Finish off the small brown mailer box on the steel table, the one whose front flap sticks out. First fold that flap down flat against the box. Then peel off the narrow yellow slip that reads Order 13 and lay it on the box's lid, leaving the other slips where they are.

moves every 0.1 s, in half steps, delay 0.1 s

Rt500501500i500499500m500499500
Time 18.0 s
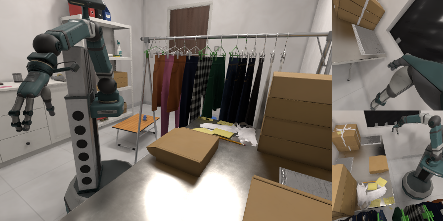C518 R410547369499600500501500400096t515488623i521606624m504606625e407473484

R513500503500498500500t500512501i500488501m500488500
R532500504500494500500t500511501i500486501
R557502509497490500500t500514501i500487501m500488500
R581504513497486500500t500512500i500489500m500488500
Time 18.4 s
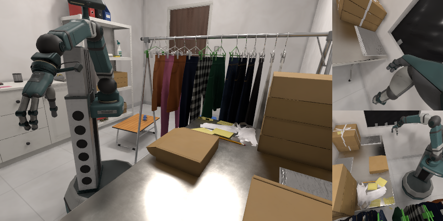C518 R416547370499600499505499400078t515500624i521592626m504594625e409473485

R599504519497482500500t500506500i500497500m500498500
R606506521497480500500t501520499i500488499m500494499
R608510527496480498500t500505500i500498500m500498500
R608512529496480498500t501518498i500488499m500491499
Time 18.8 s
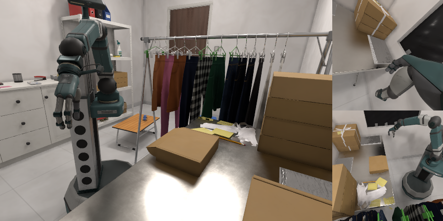C518 R438548375500600497519497402053t516516624i521581625m504587625e414472488

R606514536496480498500t500493500i500503500m500497500
R606516539497480497500m500499500
R604518543497480497500
R601520546497480497500
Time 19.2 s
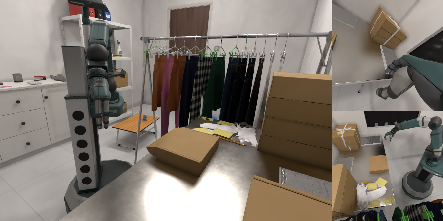C518 R459552383501600494533494406058t516511624i521583625m504584625e419471490

R599522550497480497500
R597526554497480497500
R594528557497480497500
R591530559497480497500
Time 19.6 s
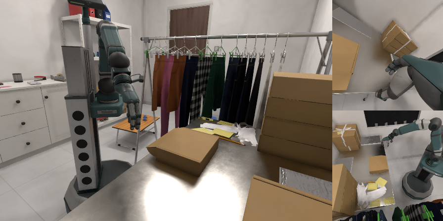C518 R481558395504600492548491413059t515509624i521584625m504584625e424471493

R590532563497480497500
R585534567497480497500
R581536568497480497500
R579538569497480497500
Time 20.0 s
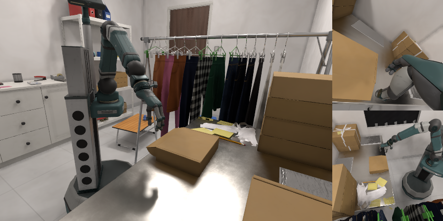C518 R497565407506599490559488420059t515509624i521584625m504584625e429471495

R576538572499482498500
R569538570500482497500
R554532559499486498500
R537522542499490498500
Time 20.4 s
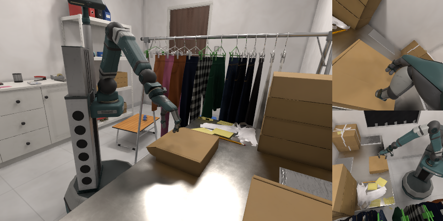C518 R511573422509599490569487429059t515509624i521584625m504584625e434472496

R522512526
R512506514500498497500
hold
hold
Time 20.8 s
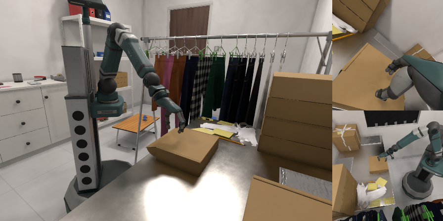C518 R513574424510599490570486430059t515509624i521584625m504584625e436473497

hold
R499514490
R497528481500502500500
R497536481
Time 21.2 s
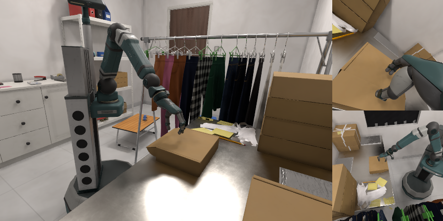C518 R513577422510599490569486429059t515509624i521584625m504584625e437474495

R498532488499502498500
R497526497489502491500
R496518501479500481500
R495518504476500478500t499500500
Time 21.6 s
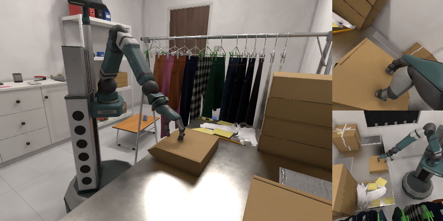C518 R513582421519596480567473431060t516509624i521584625m504584625e439476492

R497518503476500478500
R497518503476500478500
R497518503478500480500m500500501
R498518501480500480500t500501500
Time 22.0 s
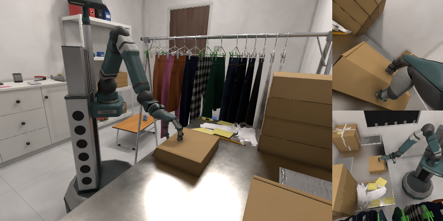C518 R513585421534587465561451437061t515508624i521584625m504586625e441478490

R500516500480500480500
R500516500482500481500
R500516500484500484500m500498500
R502514499487500487500t501502500
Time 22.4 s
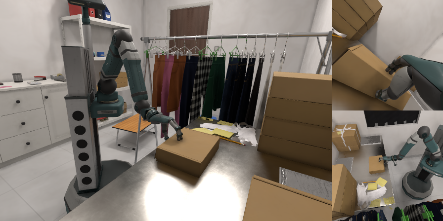C518 R513586421543578455554437444062t514509624i521585625m504586626e446483485

R502512499488500489500m500497500
R502510499489500491500
R502510499492500494500m500496499
R502508499496500495500
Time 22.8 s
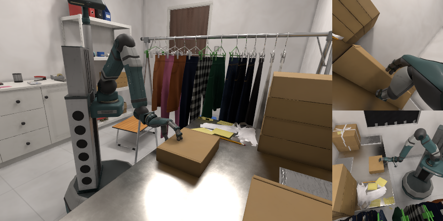C518 R513587420549571449549429449061t515510624i521585625m504586626e449488482

R502506499497500497500
Rt501501501
Ri500498500m499496500
hold
Rt501501500m500496500
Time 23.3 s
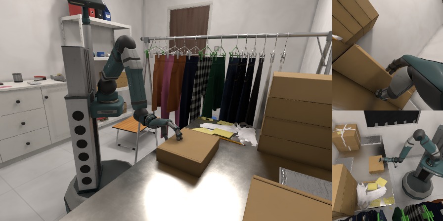C518 R513588420550569448548428450061t515509625i521585625m504585625e450489481

R500504500t501500500i500499500m500498500
R497494500507500505500t501500500m500499500
R494484502511500509500t500499500i500501500m500501500
R491470505513500513500t500497500i500503500m500503500
R490458506514500514500i500504500
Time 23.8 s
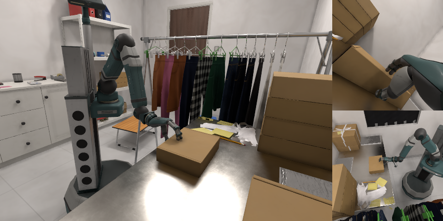C518 R512586421547574451551432447061t515509625i521585625m504585625e446483485

R494438505516500513500
R501424510516498513500t500498500i500501500
R523432530513492513500
R546452555510486512500
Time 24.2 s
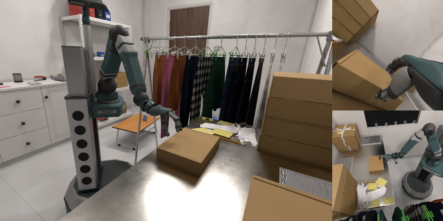C518 R512573423539583460558444440067t515506625i521588625m504588625e436473497

R565478571508480509500
R574494579504478505500
R577502582503478503500
R577502582505478503500
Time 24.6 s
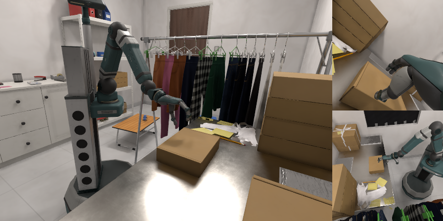C518 R527569441539587470570451449068t515506625i521588625m504588625e437471503

R577500582505478503500
R578500584503478503500
R576502585503478503500
R576502585504480505500
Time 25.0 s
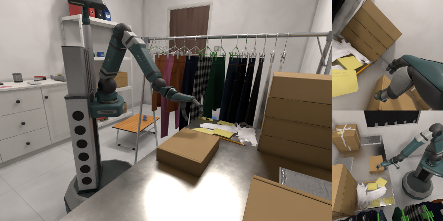C518 R541569456540589477578454458068t515506625i521588625m504588625e443472507

R578502584504480505500
R578502584503480503500
R576502585503480503500
R576502585502482506500
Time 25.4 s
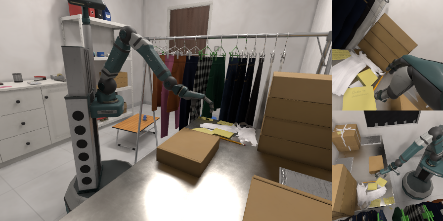C518 R559570476540591486586458470068t515506625i521588625m504588625e450476510

R575502583502482506500
R575504583501482504500
R573516577501484504500
R569530570502486506500
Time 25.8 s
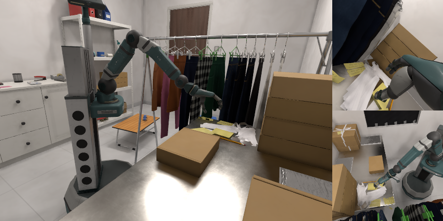C518 R575571493537593492591462481068t515506625i521588625m504588625e459481514

R560548556504490507500
R552558543504492507500
R536552527502496506500
R521538516501496504500
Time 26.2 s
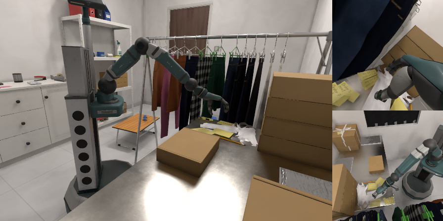C518 R585581502532595495594468485068t515506625i521588625m504588625e470491516

R509520508
R504510505
R501502502500500500500
hold
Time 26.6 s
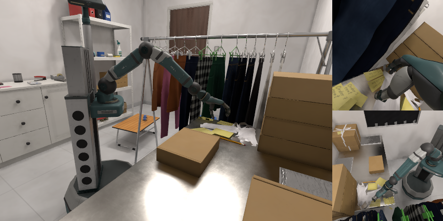C518 R587585503530595496594469487068t515506625i521588625m504588625e472493516

hold
R510506494
R518514487500502500500
R521518485
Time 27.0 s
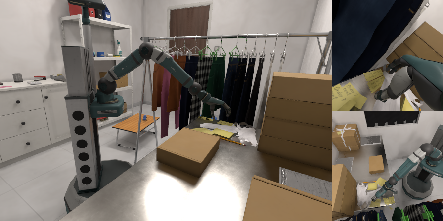C518 R589587502530595495594469486068t515506625i521588625m504588625e473495515

R520516486
R515518493
R510520499
R504516502
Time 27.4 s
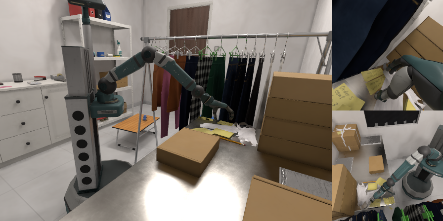C518 R592591501530595495594469486068t515506625i521588625m504588625e477499515

R501512502
R503508500
R504506502
R505506503
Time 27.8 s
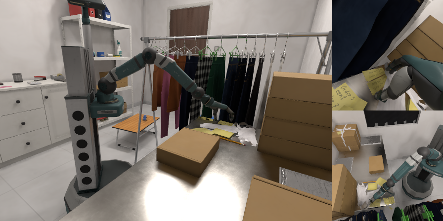C518 R593591501530595495594469486069t514504625i521588625m504588625e477500515

R508506504t501501500
R509506505
R509506505
R505502503t502502500
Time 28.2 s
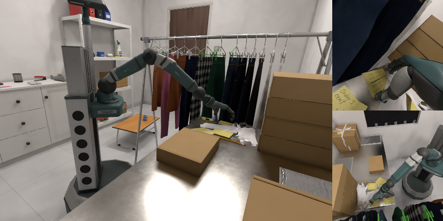C518 R594591502530595496594470486070t513503624i521588625m504588625e478501515

R503500503499500498500t503503500
R501498502499500496500t504504500
R500494500499500493500t505504500
R496490501498500486500t505505500
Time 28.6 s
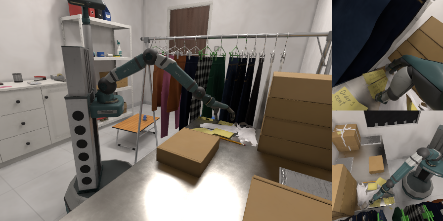C518 R594591502533594495593467487071t513503624i521588625m504588625e478501515

R494488502498500478500t506506500
R491488502497500474500
R491490502498500473500
R491492502497500471500t507507501
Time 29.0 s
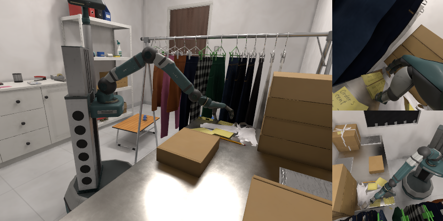C518 R593589502549587493586450488069t513504624i521588625m504588625e476499515

R491492502497500471500
R488494502497500471500t507506501
R488496502496500470500
R488496502496500470500
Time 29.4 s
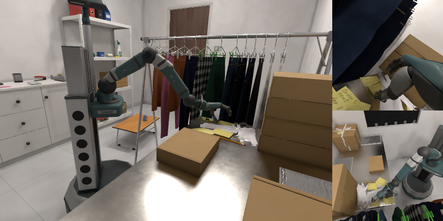C518 R591587503564576490575435490067t516506624i521588625m504588625e477500515

R490494501497500471500
R493492501499500480500t504504500
R497486500499500490500
R498478501t501502500
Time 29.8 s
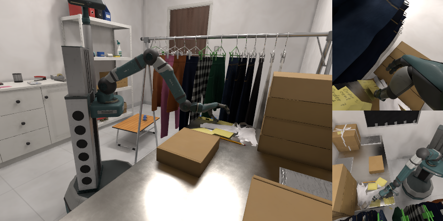C518 R590584503574566489566425491064t520510624i521588625m504588625e478501515

R497472503t499500500
R488462505t498498500
R477456506500500503500t497498500
R465450511501500504500t497497500
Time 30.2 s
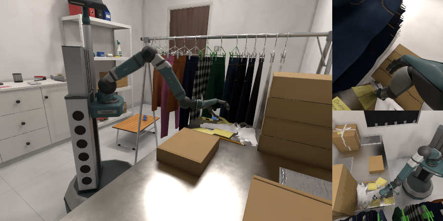C518 R586576504574567489566426491065t517508624i521588625m504588625e474495516

R456450513501498504500t497497500
R453454513501500504500
R455460512501500504500t498498500
R467470507501500507500
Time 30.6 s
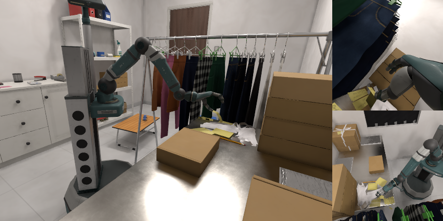C518 R576567506572569491569428491068t515505625i521588625m504588625e464484518

R478482502
R490492501
hold
hold
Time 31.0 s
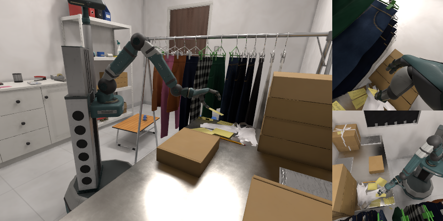C518 R574565507570570490570429491068t514505625i521588625m504588625e460481518

hold
hold
hold
Rt501500500
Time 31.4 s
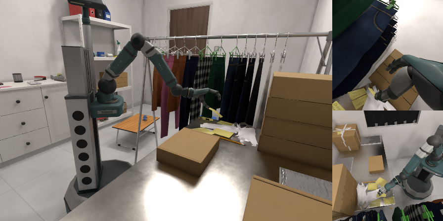C518 R574565507570570490570429491068t514505625i521588625m504588625e460481518

hold
R496498495
R490492482501504502500
R482486463501506502500
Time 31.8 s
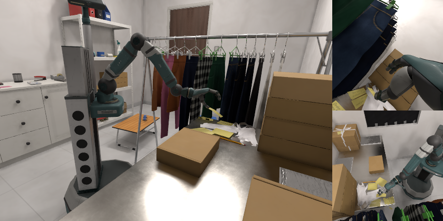C518 R573564504570571490570429489068t515505625i521588625m504588625e459481518

R471478441500512503500
R461474423500514503500
R457468414500516503500t500500499
R455470409500518503500
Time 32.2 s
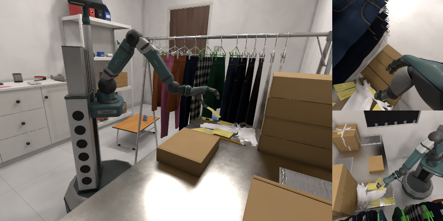C518 R566559490567572483570431483068t515505624i521588625m504588625e452476514

R456472407501518502500
R454476405501518502500
R454480405500520503500
R453484404501520504500t500500501
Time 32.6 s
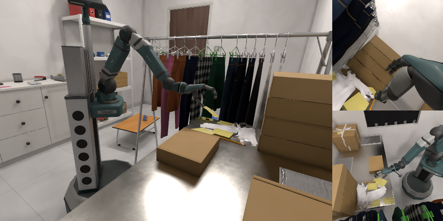C518 R557554470564573475568432473068t515505624i521588625m504588625e445473511

R452490402501520504500
R452494402500520503500
R452498402500520503500
R452498402503520503500
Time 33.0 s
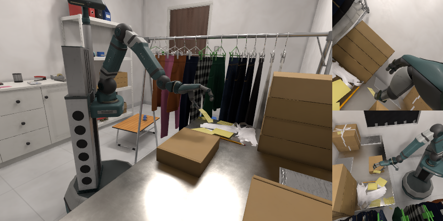C518 R547553450558575467565434463068t515505625i521588625m504588625e440472506

R453500404503520503500
R453502404500520503500t500501500
R453512404500518503500
R454518408501518502500
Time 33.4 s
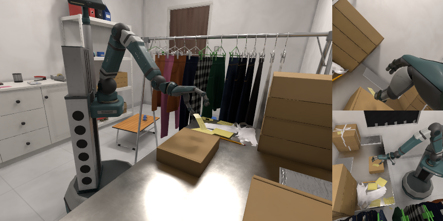C518 R537554430551576461560435453068t515505625i521588625m504588625e439473501

R459524420500516500500
R467530436501512502500
R485538463506506508500
R497544484512502514500
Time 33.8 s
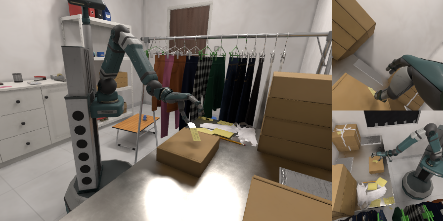C518 R531562416545580459558440446067t515506625i521588625m504588625e441476494

R502544493514500517500
R505540493517500520500t499500499
R506538492522500523500
R508532494525500526500
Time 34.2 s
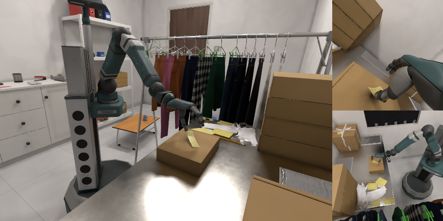C518 R532570415533589469565455439067t515506624i521588625m504588625e444479492

R506528495525500526500t500499500
R505524496523500525500
R502522496521500522500
R502520496520500520500
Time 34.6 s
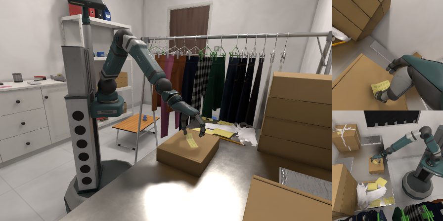C518 R532575415516598485572478434067t515506624i521588625m504588625e447481489

R503520497517500517500t500498501
R503514497513500513500
R502504499505500506500t500500501
Rt500501500
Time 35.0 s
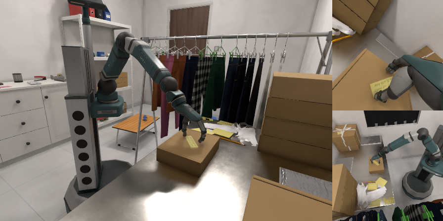C518 R532578415506600494573491432069t515504625i521588625m504588625e449484486

R500500500
hold
Rt500491500i500509500m500510500
R495498504501500502500t500482498i500517499m500518500
R489494509503500503500
R483482514501500502500
